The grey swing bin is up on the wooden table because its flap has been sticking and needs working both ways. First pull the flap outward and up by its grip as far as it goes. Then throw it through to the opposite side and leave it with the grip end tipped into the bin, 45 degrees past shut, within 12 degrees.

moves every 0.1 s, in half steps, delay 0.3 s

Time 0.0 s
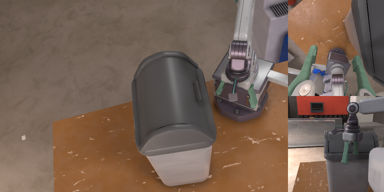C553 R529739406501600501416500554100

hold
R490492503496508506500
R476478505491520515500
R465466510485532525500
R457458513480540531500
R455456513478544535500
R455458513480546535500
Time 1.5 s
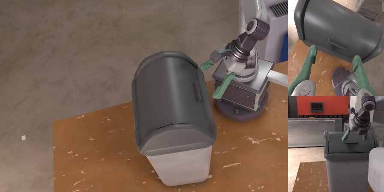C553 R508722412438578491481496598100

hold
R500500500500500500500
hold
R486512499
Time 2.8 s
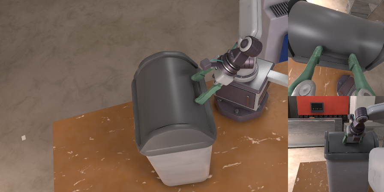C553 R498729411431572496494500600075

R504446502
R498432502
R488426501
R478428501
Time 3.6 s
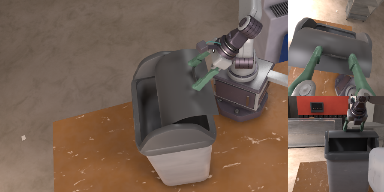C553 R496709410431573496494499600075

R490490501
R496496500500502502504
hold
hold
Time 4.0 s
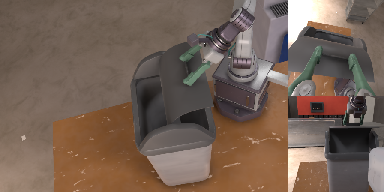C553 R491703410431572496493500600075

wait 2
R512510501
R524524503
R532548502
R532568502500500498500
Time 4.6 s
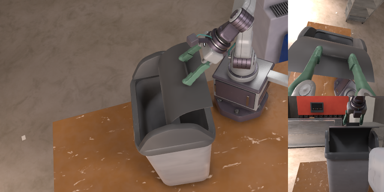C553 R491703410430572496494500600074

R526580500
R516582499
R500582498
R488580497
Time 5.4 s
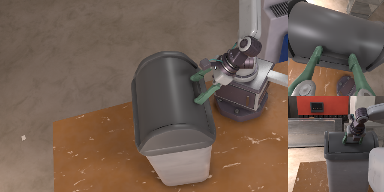C553 R497731410430572495494501600075

R464528500
R476518499
R488510501
hold
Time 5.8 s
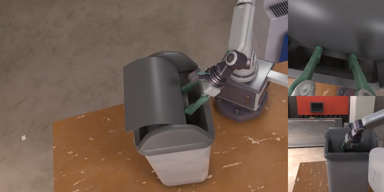C553 R488742410431572494493501600075

hold
R500502502502502500500
hold
hold
R502502502502502500525
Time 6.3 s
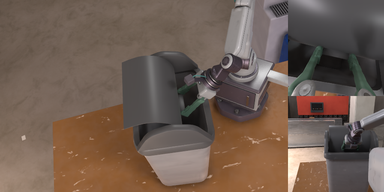C553 R486743410431572494493501600075

hold
hold
hold
R504496500
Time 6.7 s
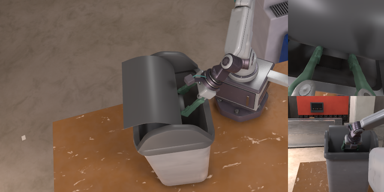C553 R486744410430572494493501600075

R520478501
R540458504
R556438505500500498500
R564424504
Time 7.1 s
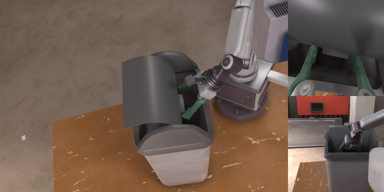C553 R486744410430572496494500600100

R562422504
R552434505
R530460504
R510486501
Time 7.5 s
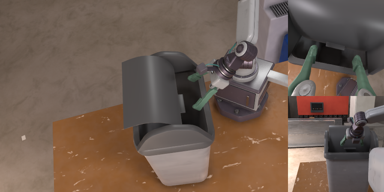C553 R497731411431572495494500600100

hold
hold
hold
hold
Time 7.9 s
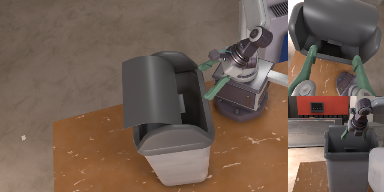C553 R504721411431572496494500600100

hold
hold
hold
hold
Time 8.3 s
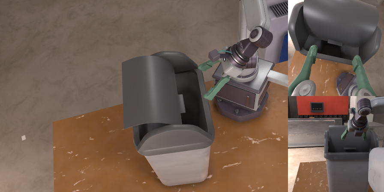C553 R504721411431572496494500600100

hold
hold
hold
hold
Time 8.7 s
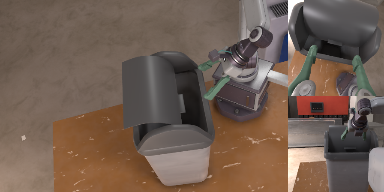C553 R504721411431572496494500600100

done
